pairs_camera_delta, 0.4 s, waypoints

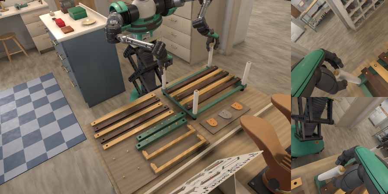R 106 -161 1175, 11 75 65, 33 -65 69, 32, tips 15 23 124, 23 70 126, 7 70 125, -10 40 66, -21 39 60. L 445 -326 1314, 11 75 65, -91 34 -23, 32, tips 15 -23 125, 23 -70 125, 6 -70 125, -10 -40 66, -21 -39 60. Base. Camera 839, -11 -76 -65

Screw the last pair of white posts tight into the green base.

R: position x=-1 y=-1 z=-1 rotation rx=-2.4 ry=-16.0 rz=-13.3 grip=+1 thumb thumb_x=+0 thumb_y=+0 thumb_z=+0 ring ring_x=+0 ring_y=+0 ring_z=+0 little little_x=+0 little_y=+0 little_z=+0 | L: position x=-2 y=-1 z=+0 rotation rx=-2.0 ry=-15.8 rz=-13.8 grip=-1 thumb thumb_x=+0 thumb_y=+0 thumb_z=+0 index index_x=+0 index_y=-1 index_z=+0 middle middle_x=+0 middle_y=+1 middle_z=+0 ring ring_x=+0 ring_y=+0 ring_z=+0 little little_x=+0 little_y=+0 little_z=+0 | base forward=+0 left=+0 turn_left=+0.0
